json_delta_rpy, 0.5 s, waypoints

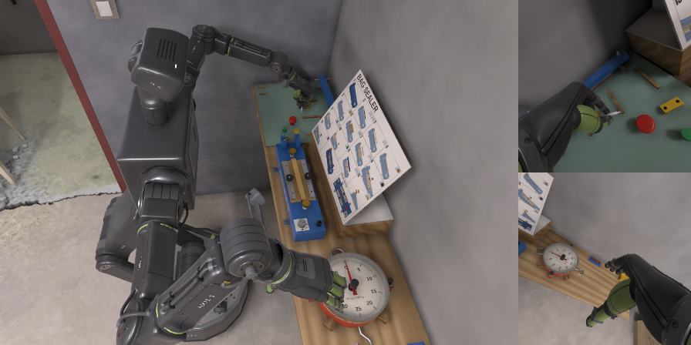R 342 -477 428, 0 0 -100, 100 0 0, 96, tips 15 -12 123, 21 106 124, 4 106 125, -13 107 122, -28 104 102. L 497 439 48, 2 -7 -100, -100 2 -2, 0, tips 15 -40 125, 16 -56 126, 7 -44 67, -10 -41 59, -22 -40 54. Base. Camera 233 -730 1095, 5 62 -79, 100 -5 3

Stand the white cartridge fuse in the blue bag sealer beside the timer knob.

{"right": {"position": {"x": 0.3, "y": 0.1, "z": 0.0}, "rotation": {"roll": 0.2, "pitch": 0.0, "yaw": -0.1}}, "left": {"position": {"x": -12.4, "y": 5.9, "z": 3.3}, "rotation": {"roll": 20.3, "pitch": -1.0, "yaw": -7.7}, "thumb": {"thumb_x": 1.0, "thumb_y": -8.1, "thumb_z": -2.5}, "index": {"index_x": 0.9, "index_y": 7.5, "index_z": -2.8}, "middle": {"middle_x": -0.1, "middle_y": 0.1, "middle_z": -0.2}, "ring": {"ring_x": -0.1, "ring_y": -0.1, "ring_z": -0.1}, "little": {"little_x": 0.3, "little_y": 0.0, "little_z": -0.1}}, "base": {"forward": 0.0, "left": -0.1, "turn_left": 0.0}}
